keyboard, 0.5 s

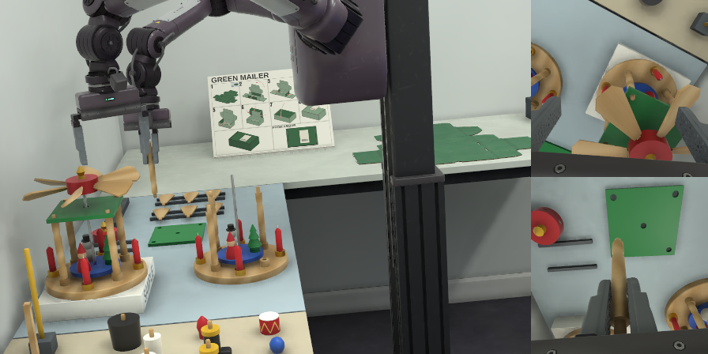R -323 447 1902, -1 98 -20, 100 2 3, 14. L -316 328 1475, 0 100 0, -92 0 -39, 110. Base. Camera 649, -2 26 96, 100 9 0

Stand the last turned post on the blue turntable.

R> d89 r29 s70 q6 l1 x14
